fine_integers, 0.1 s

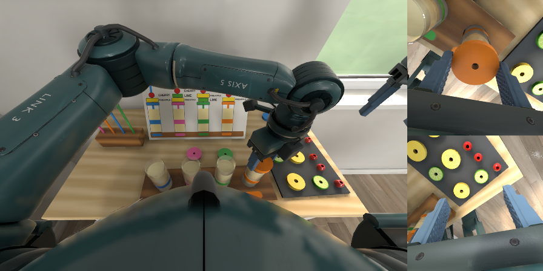R 337 -413 270, 0 0 -100, -43 -90 0, 72. L 287 -154 154, 0 1 -100, 43 -90 -1, 58. Base. Head 0 50. Camera 106 0 471, 64 0 -77, 0 -100 0
33659,-41279,26974,30625,-6853,-1,7157,28678,-15374,15367,-30577,-6873,17,5768,0,0,0,16,8715

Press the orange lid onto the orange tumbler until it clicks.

33695,-41299,26997,30627,-6854,-7,7157,28767,-15380,15862,-30590,-6895,-10,4817,-6,-6,0,10,8709
